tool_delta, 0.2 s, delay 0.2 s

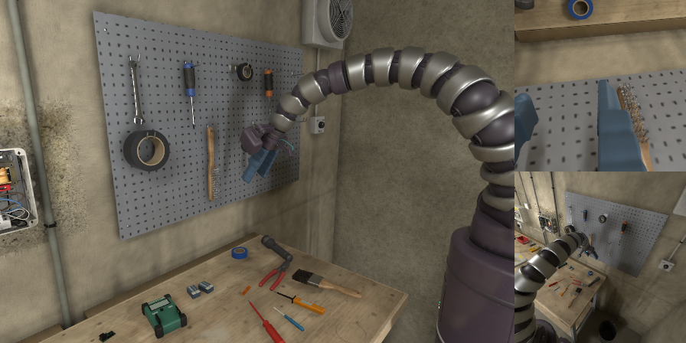R -35 276 1028, -46 85 26, -56 -6 -82, 77. Camera 595, 0 24 97, 100 0 0

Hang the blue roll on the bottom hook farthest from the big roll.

R534500592499515499499
